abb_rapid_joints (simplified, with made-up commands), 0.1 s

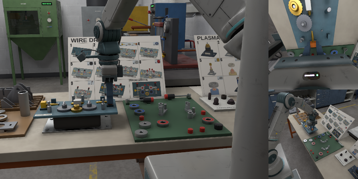R joints -32 41 -8 90 7 49 -66, 566 253 86, 0 0 -100, 100 -5 0, 19. Torso joints 540. Base. Camera -304 320 358, 95 -17 -27, -17 -98 -1
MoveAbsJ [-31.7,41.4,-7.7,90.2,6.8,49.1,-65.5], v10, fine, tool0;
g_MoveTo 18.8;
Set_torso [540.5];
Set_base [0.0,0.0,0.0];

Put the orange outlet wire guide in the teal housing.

MoveAbsJ [-31.7,41.5,-7.7,90.2,6.8,49.0,-65.5], v10, fine, tool0;
g_MoveTo 28.8;
